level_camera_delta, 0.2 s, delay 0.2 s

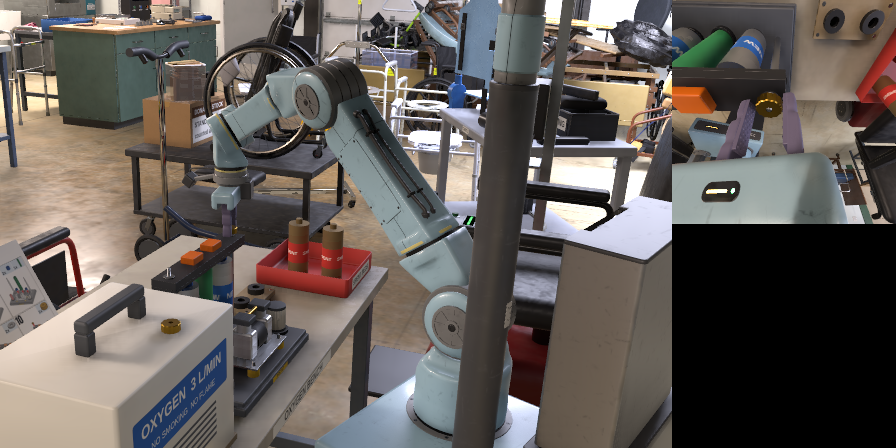R -193 493 1416, 1 100 -1, 9 1 100, 34. Base. Camera 735, 1 32 95, 100 -4 0

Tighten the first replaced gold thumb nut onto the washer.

R486500494500390501500 B500500500
